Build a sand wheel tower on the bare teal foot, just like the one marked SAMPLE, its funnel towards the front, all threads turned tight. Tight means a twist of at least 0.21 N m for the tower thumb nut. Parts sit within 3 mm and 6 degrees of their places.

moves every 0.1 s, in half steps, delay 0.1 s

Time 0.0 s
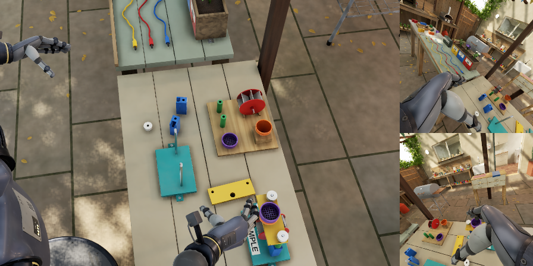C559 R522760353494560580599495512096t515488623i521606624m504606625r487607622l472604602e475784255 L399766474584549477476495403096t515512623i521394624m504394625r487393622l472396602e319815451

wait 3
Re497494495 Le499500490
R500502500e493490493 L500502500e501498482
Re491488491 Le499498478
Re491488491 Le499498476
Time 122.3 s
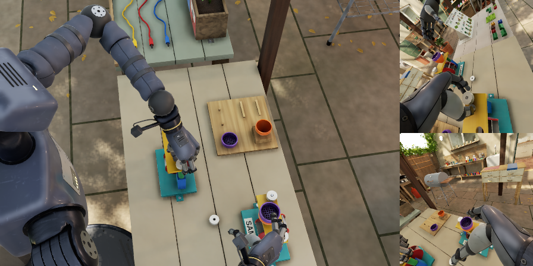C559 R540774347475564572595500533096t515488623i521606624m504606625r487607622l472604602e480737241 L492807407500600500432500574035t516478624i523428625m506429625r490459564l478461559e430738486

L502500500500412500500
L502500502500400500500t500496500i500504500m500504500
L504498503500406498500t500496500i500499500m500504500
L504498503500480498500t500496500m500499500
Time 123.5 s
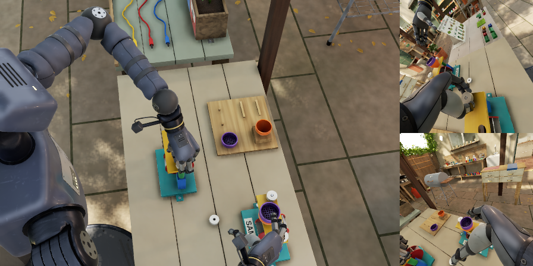C559 R540774347475564572595500533096t515488623i521606624m504606625r487607622l472604602e480737241 L491807407499600501453499588021t517471624i524437625m507434625r491460561l479460555e430739486

L504498499498580500500
L504498499498590500500r500499498l500499498
L502498498498604500500
L503498496498610500500e575504438
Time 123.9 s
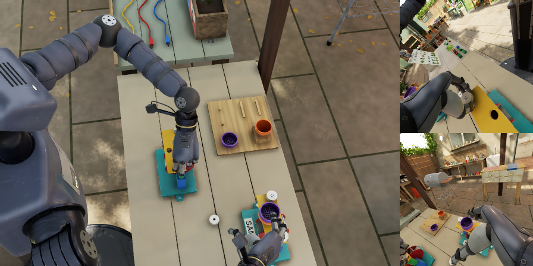C559 R540774347475564572595500533096t515488623i521606624m504606625r487607622l472604602e480737241 L491807407500600501514499599021t517471624i524437625m507434625r491460558l479460553e438741480

L503498496498612500500t498482494r499499499l500499499
L501498496498612500500
L501498496500612500500e569478425
L501498496500612500500m499507497r500499499
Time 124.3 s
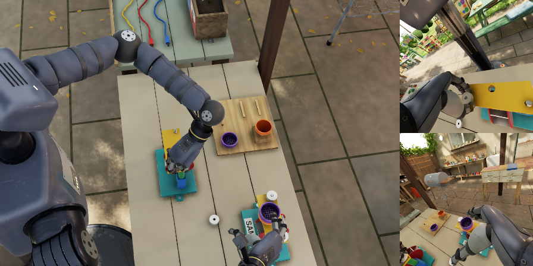C559 R540774347475564572595500533096t515488623i521606624m504606625r487607622l472604602e480737241 L492807408500600500582500557021t517472624i524438625m507435625r490459557l478458552e453742467

L501498494500612502500t499483495i498507498m499506498l500500499e550474432
L499498494500612502500t499492498i499503499m500503499
L499498496500610502500t500501500i501500500m501500500r500501501l500500501e531476450
L497498495500580502500t499502500i501499500m501498500r500501501l500500501
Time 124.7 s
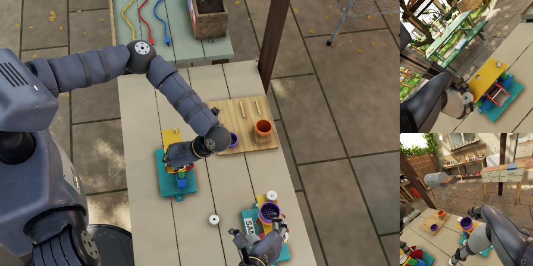C559 R540775347475564572595500533096t515488623i521606624m504606625r487607622l472604602e480737241 L492807408500600500598500479022t518473624i524437625m506435625r490458556l478458551e464737453

L497498495500536500500t499502500i500497500m500497500
Lt498503500i500496500m500495500
Lt498503500i499493500r500500502l500500501
Lt497503499r500501504l501502505
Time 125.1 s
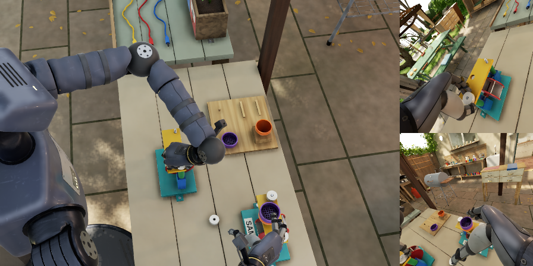C559 R540774347475564572595500533096t515488623i521606624m504606625r487607622l472604602e479737241 L492806407500600500589500455030t518477624i524434625m507431625r490459557l478458552e466735449

Lt497502500m500498501
L500500498500470500500t498500500i500498500r500499504l500501502
L500500500500428500500r500499504l500500502e484514526
L500502502498404500500t500499500r500500504
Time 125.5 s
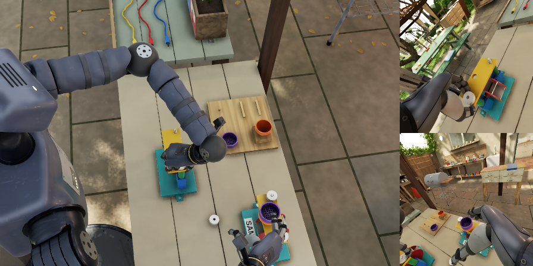C559 R540774347475564573595500533096t515488623i521606624m504606625r487607622l472604602e479737241 L492806407500600501595500470036t515479624i524429625m507428625r490459562l478460556e466735450

L500500500498398500500e469516550
L500500500500398500500l501500502
L500500500500398500500e453514562
L498500500498396500500
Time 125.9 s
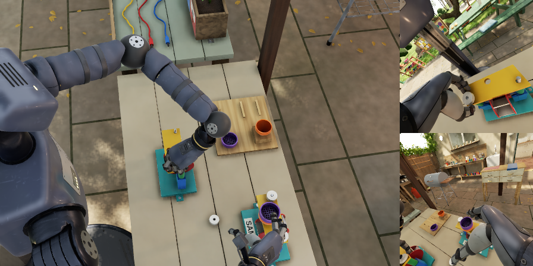C559 R540774347475564572595500533096t515488623i521606624m504606625r487607622l472604602e480737241 L492807407500600501590500544035t515478624i524428625m507428626r490460566l479460559e459739460

L500498500498396500500l500501501e438504570
L500500500498398500500
L500500500500398498500
L500500500500400498500e436484555
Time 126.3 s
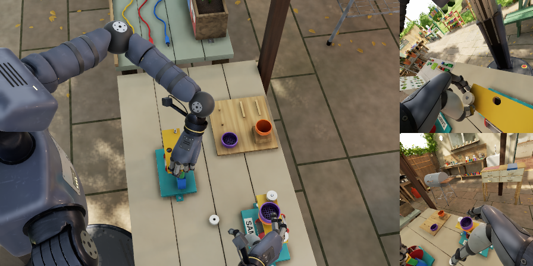C559 R540774347475564572595500533096t515488623i521606624m504606625r487607622l472604602e480737241 L492807407499600500534500594035t515478624i524428625m507428626r490460566l479461560e446741474

L500498500500404498500
L500498500500414498500
L498500498498424500500
L500500498498432500500
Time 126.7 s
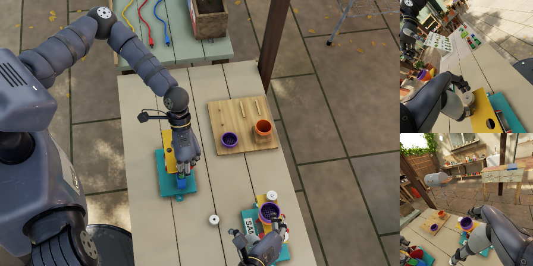C559 R540774347475564572595500533096t515488623i521606624m504606625r487607622l472604602e480737241 L492807407500600501467499594035t515478624i524428625m507428626r490460566l479461560e435736484

L498500500498436500500
L498500500500434500500
L500500500500430500500
L502500500500422500500
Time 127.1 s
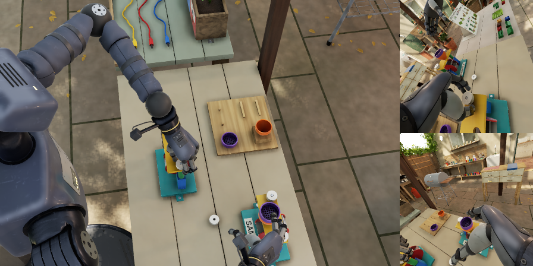C559 R540774347475564572595500533096t515488623i521606624m504606625r487607622l472604602e480737241 L492807407499600500426499568035t515478624i524428625m507428626r490460566l479461560e430736486

L502500500500412500500t500499500i500501500m500502500
L502500500500402500500t500495500i500509500m500506500
L502500502500398498500e537560453
L502500500502396498500t500496500i500504500m500506500
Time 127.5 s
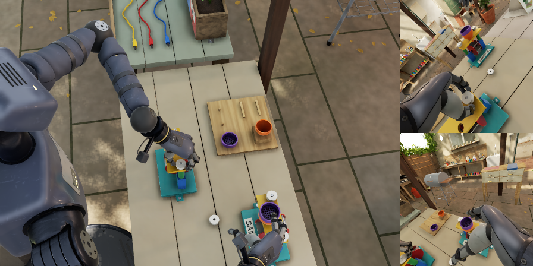C559 R540774347475564572595500533096t515488623i521606624m504606625r487607622l472604602e480737241 L492807407499600499400499507029t515476624i524433625m507432626r490460566l479461560e430749483

L502500500502398500500t500496500i500499500m499501499
L500500500502426500500t501495499i499503499m499503499e542542443
L500500500502468500500t502487497i499507499m499506498r500500498l501499498
Lt502481494i498510497m500510496r500500497
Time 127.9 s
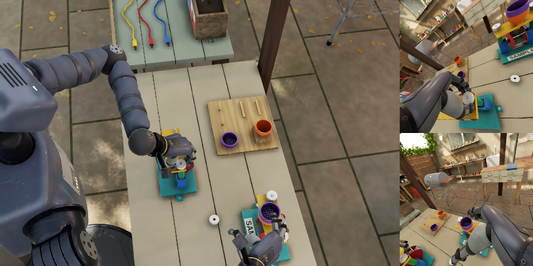C559 R540774347475564572595500533096t515488623i521606624m504606625r487607622l472604602e480737241 L492806407501600500414500449025t514474624i524435625m506434625r490460566l479461560e439761470

Lt502485496i499507498m500508497l501500497
Lt502487496i499505498m500506497r500500497l501500497
L500500502500532502500t502479494i499509497m499510496r500500497
L500500500500578502500t502474491i498511496m499512495r500500497l500500498e461452559
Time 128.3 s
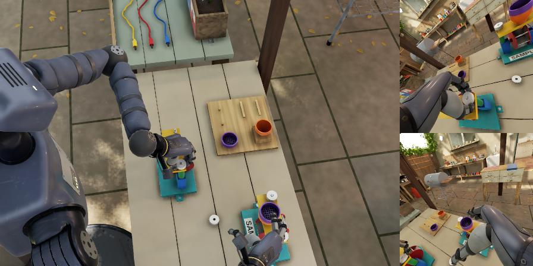C559 R540774347475564572595500533096t515488623i521606624m504606625r487607622l472604602e480737241 L492807407500600500413500451022t515473624i524437625m506435625r490460562l479461556e440761469

L500500500500604500500t502475492m500511496r500500497l500500498
L498500500500610500500t502472490i498512496m500512495l500500498
L498500500500606500500t502469488i498514495m500514494r500499497l500499498e463432549
L498500500498600500500l500499498
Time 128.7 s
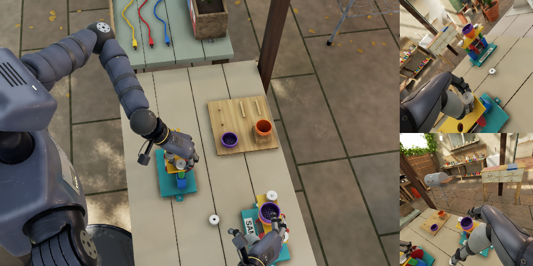C559 R540774347475564572595500533096t515488623i521606624m504606625r487607622l472604602e480737241 L492807407499600501403499523021t515472624i523437625m506436625r491460559l479460553e431750482

L500500500498590500500
L500500500498578500500r499499499l500499499
L500500500498570500500l500499499
L502500500498566500500t501474491i499512497m500512495r499499499
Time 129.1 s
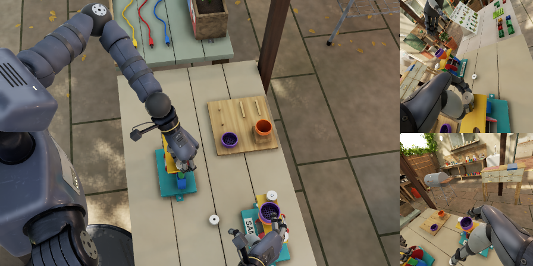C559 R540774347475564572595500533096t515488623i521606624m504606625r487607622l472604602e480737241 L492807407500600501435499576021t515472624i523437625m506436625r490459557l478459552e430736486

L502500500500568500500t501476492i499511497r500499499l500499499
L500500498500572500500t501473490i498513496m500513495r500498499e519534482
L500500498500578500500t501470488i497514495m499514494
L498500500500592500500t500469488
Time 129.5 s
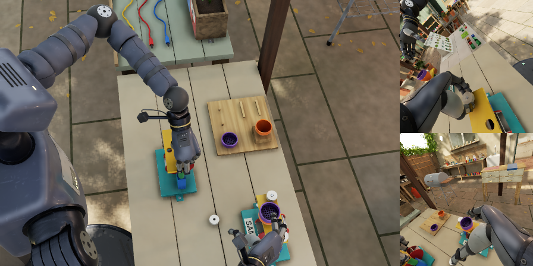C559 R540774347475564572595500533096t515488623i521606624m504606625r487607622l472604602e480737241 L492807407500600500480500598021t516473624i524437625m507436625r490457556l478458551e435735484

L498500498500602500500
L498500498500596502500t498470488i498515495
L498500498500588502500e560502446
L498500498502584500500
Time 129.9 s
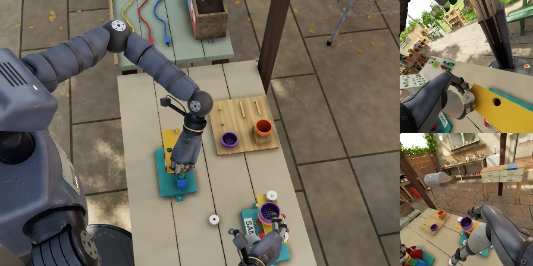C559 R540774347475564572595500533096t515488623i521606624m504606625r487607622l472604602e480737241 L492807407500600499547500588021t519472624i523436625m505437624r490457555l478458551e445740475

L496500499502572500500t494469487
L496500499502542502500t491470488i499516494m500511495
hold
L496498499500506500500t489470487
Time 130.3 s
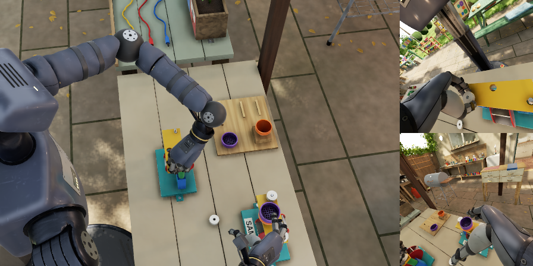C559 R540774347475564572595500533096t515488623i521606624m504606625r487607622l472604602e480737241 L492807407500600500577500563020t522472624i524436625m505438624r490457555l478458551e454740466

hold
Lt487470487m501510495
L496498499502512500500
L496500499502542500500e524492471
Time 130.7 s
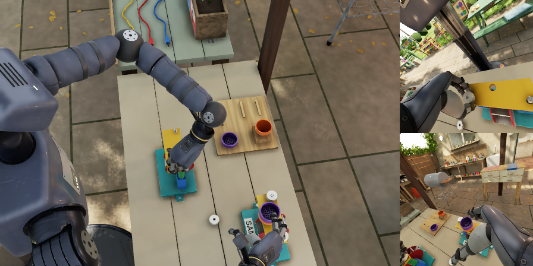C559 R540774347475564572595500533096t515488623i521606624m504606625r487607622l472604602e480737241 L492807407500600500578500562020t520472624i524437625m505438624r490457555l478458551e454740466

L498500500500572500500t488470487i497514495
L498498500500584500500
L498498500502576500500e533490454
L496498497502546500500
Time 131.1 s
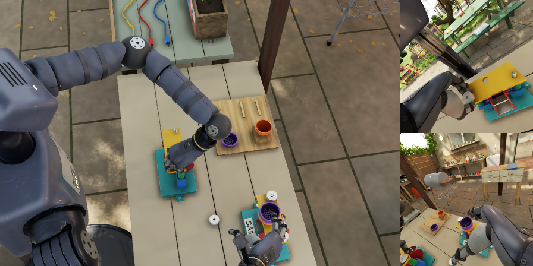C559 R540774347475564572595500533096t515488623i521606624m504606625r487607622l472604602e480737241 L492807407500600499598500519021t515472624i523435625m505438624r490457555l478458551e460739458

L495498503t495472489i498518494
Lt502474491i498522493m500511496
Lt517478492i498519494m499512495
Lt514487496
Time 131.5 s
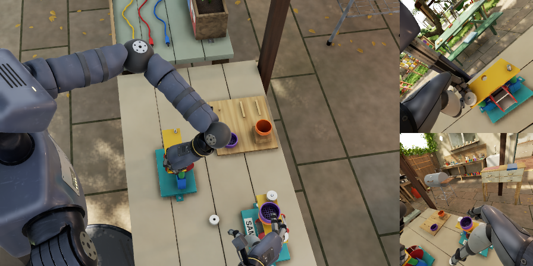C559 R540774347475564573595500533096t515488623i521606624m504606625r487607622l472604602e479737241 L491807406500600499600500506000t500453616i524440625m506444622r490457555l478458551e462738455

Lt510498501i498507497m500501499r500501502l500501501
Lt510517507i500494500m501490501r500502506l501502505
Lt509527508i501488500m501485502r500504508l501503507
Lt510532509i500487501r500502508l501502507
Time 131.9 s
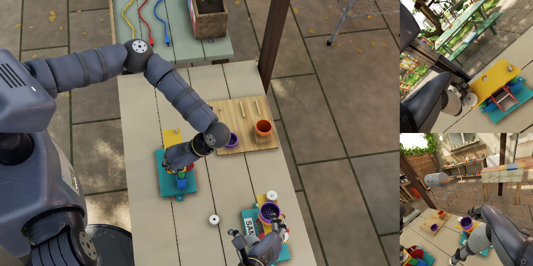C559 R540774347475564573595500533096t515488623i521606624m504606625r487607622l472604602e479737241 L490806405499600499600501505000t503450616i524438624m506438624r490458559l478460554e462738455

Lt512535509i499492501
Lt514537508r500500502
Lt517528503r500500501l500500501
Lt507504500
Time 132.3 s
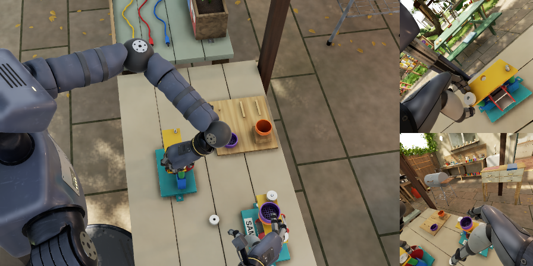C559 R540775347475564572595500533096t515488623i521606624m504606625r487607622l472604602e479737241 L492806407500600500600500505044t515486625i524427626m506428625r490460566l479461559e462738455

Lt499491500
Lt496488500
Lt496491500
hold
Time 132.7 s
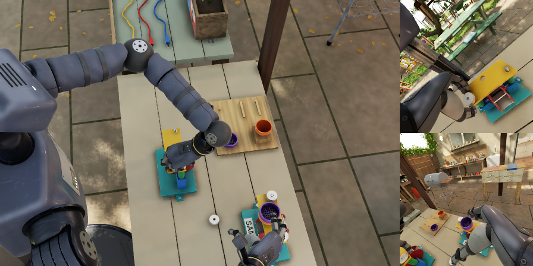C559 R540774347475564572594500533096t515488623i521606624m504606625r487607622l472604602e480737241 L491806407500600500600500506039t516481625i524428626m506428625r490460566l479461560e462738455

hold
L500496500t500503500i500497500m500496500
L498478500
L500458500
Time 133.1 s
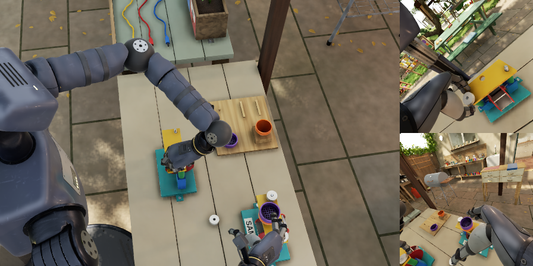C559 R540774347475564572595500533096t515488623i521606624m504606625r487607622l472604602e480737241 L492806407500600500600500506039t515480625i524426626m506426625r490460566l479461560e462738455

L500442500e503466507
L500442500e501462508
L500464500e502482502
Le502496498
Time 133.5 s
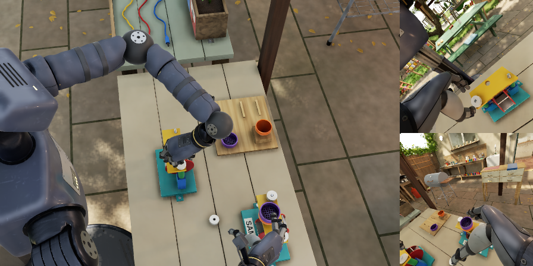C559 R540774347475564572595500533096t515488623i521606624m504606625r487607622l472604602e480737241 L492794407500600500600500506043t515482625i524425626m506424625r490460566l479461560e462731457

hold
hold
L510492489500486500500t500501500i500499500m500499500
L521488479500470500500
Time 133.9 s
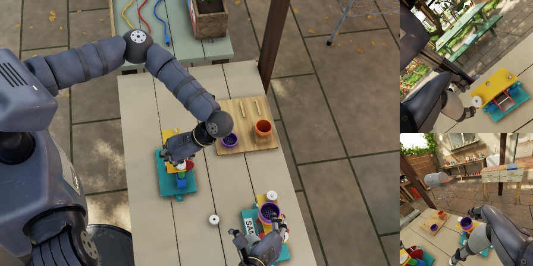C559 R540774347475564572595500533096t515488623i521606624m504606625r487607622l472604602e480737241 L492794407500600500600500507043t515482625i524425626m506424625r490460566l479461560e462731457

L529502468500462500500
L534522462500462500500
L536534461500462500500
L536540463500462500500
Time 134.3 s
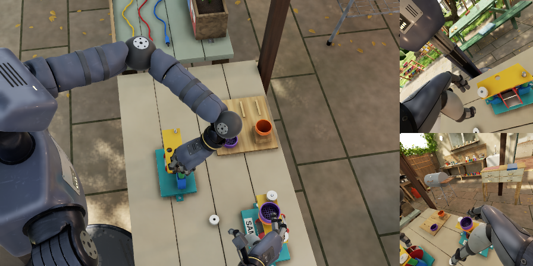C559 R540774347475564572595500533096t515488623i521606624m504606625r487607622l472604602e480737241 L498796400499600500594500534044t515483625i524424626m506423625r490460566l479461560e464733453

L533542464498464498500e510524473
L531544464498464498500e508522475
L529544466500464498500
L529544468500464500500
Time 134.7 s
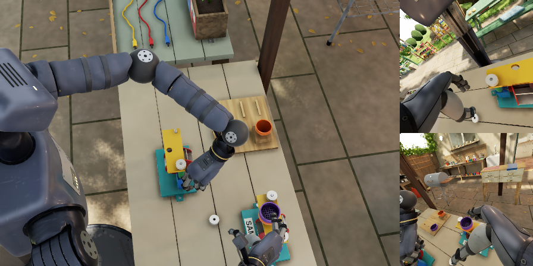C559 R540774347475564572595500533096t515488623i521606624m504606625r487607622l472604602e480737241 L506805391499600500581500558044t515483625i524424626m506423625r490460566l479461560e466739447

L528542472500462500500
L526542473500462498500
L522540475498464498500
L520538477498464498500
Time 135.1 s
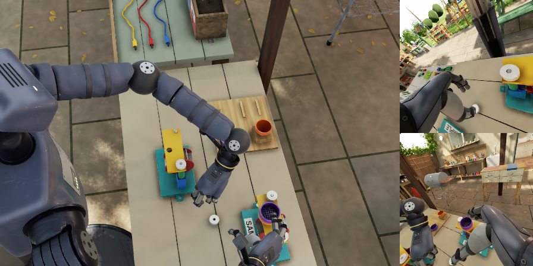C559 R540774347475564572595500533096t515488623i521606624m504606625r487607622l472604602e480737241 L512815385499600500562500579044t515483625i524424626m506423625r490460566l479461560e467745442

L519536480500464498500e494516497
L517536482500462500500e494512501
L514532484500462500500e491516505
L512532486500464498500e489520508
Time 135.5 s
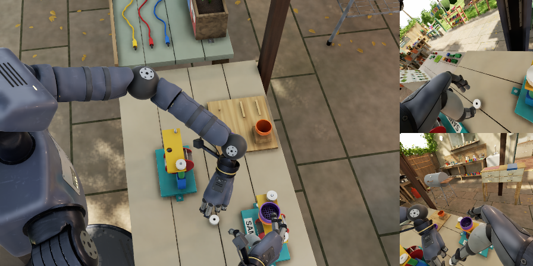C559 R540774347475564572595500533096t515488623i521606624m504606625r487607622l472604602e480737241 L516823381499600500537500593044t515483625i524424626m506423625r490460566l479461560e466750441

L512528488498464498500e488516512
L509528491498464500500
L507524491500464500500
L505524493500462500500
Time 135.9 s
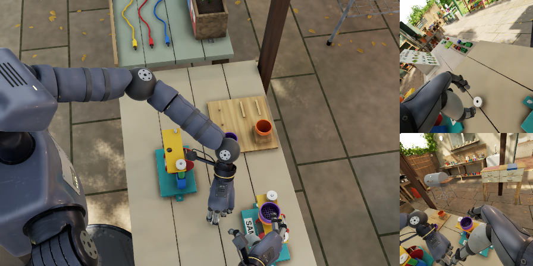C559 R540774347475564572595500533096t515488623i521606624m504606625r487607622l472604602e480737241 L518829378499600500511500599044t515483625i524424626m506423625r490460566l479461560e463753442

L503520496500462498500
L500518498500466498500
L500510500500480500500
hold
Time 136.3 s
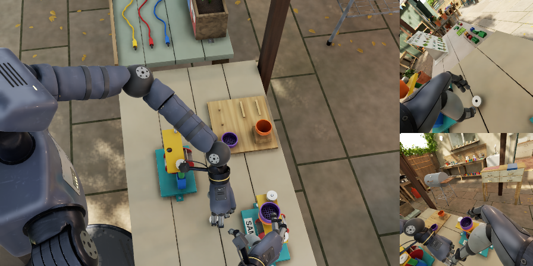C559 R540774347475564572595500533096t515488623i521606624m504606625r487607622l472604602e480737241 L519833377500600500485500599044t515483625i524424626m506423625r490460566l479461560e461755446

hold
L500520500
L500542500t500497500i500503500m500503500e496518483
L500548498t501494499m500502499
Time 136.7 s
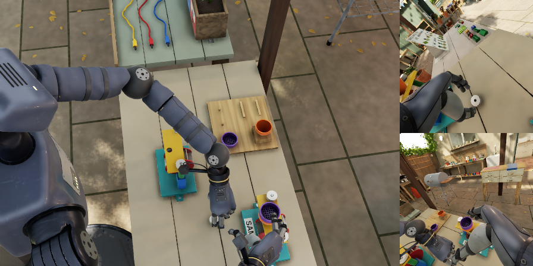C559 R540774347475564572595500533096t515488623i521606624m504606625r487607622l472604602e480737241 L519836377499600500484500599044t515483625i524424626m506423625r490460566l479461560e461756446

L502542498500498498500t500498500m500502500
L500536500
L498526500
L498512500
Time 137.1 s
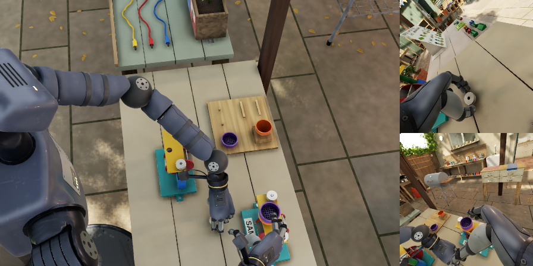C559 R540774347475564572595500533096t515488623i521606624m504606625r487607622l472604602e480737241 L519845377500600500483500599039t515480625i524427626m506426625r490460566l479461560e460761441

hold
hold
L500500500t500495500i500506500m500505500
hold
Lt500495500i500506500m500505500
